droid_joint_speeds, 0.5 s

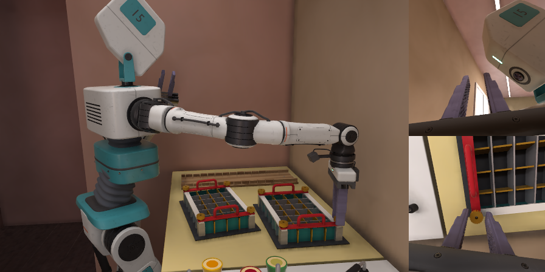R joints 79 72 -84 49 -90 84 -156, 432 -665 897, 0 0 -100, 72 69 0, 35. L joints 14 11 -31 139 -49 32 -51, 233 -27 1330, -14 -65 74, -92 36 14, 30. Torso joints 380. Base. Camera -396 -1131 1347, 57 79 -21, 81 -59 -3

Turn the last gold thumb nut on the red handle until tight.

[0.00, 0.00, 0.00, -0.01, 0.01, 0.00, -0.08, 0.87, 0.00, 0.00, 0.00, 0.00, 0.00, 0.00, 0.00, 0.76, 0.000, 0.000, 0.000, 0.000]
